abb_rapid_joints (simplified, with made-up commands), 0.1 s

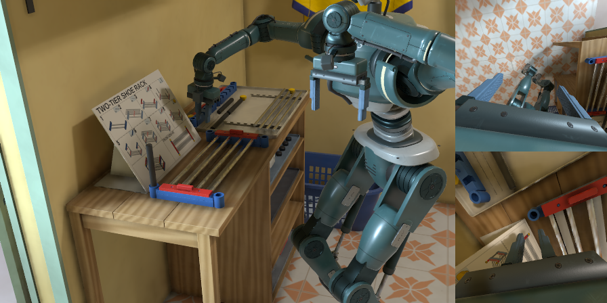R joints 80 78 -93 103 78 -78 -11, 415 -445 101, 6 -11 -99, -61 78 -12, 28. L joints 144 70 -112 127 -58 103 -94, 300 279 352, -1 0 -100, 48 -88 0, 110. Torso joints 382. Base. Camera 898 1272 784, -29 -86 -42, -94 34 -5
T_ROB_R: MoveAbsJ [80.2,78.4,-93.3,103.2,77.6,-77.9,-10.9], v10, fine, tool0;
T_ROB_R: g_MoveTo 28.5;
T_ROB_L: MoveAbsJ [143.9,70.0,-111.7,126.7,-57.7,103.1,-94.4], v10, fine, tool0;
T_ROB_L: g_MoveTo 110.0;
Set_torso [381.7];
Set_base [0.0,0.0,0.0];

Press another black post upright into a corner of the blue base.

T_ROB_R: MoveAbsJ [78.9,79.9,-94.4,100.4,76.0,-83.3,-18.5], v400, fine, tool0;
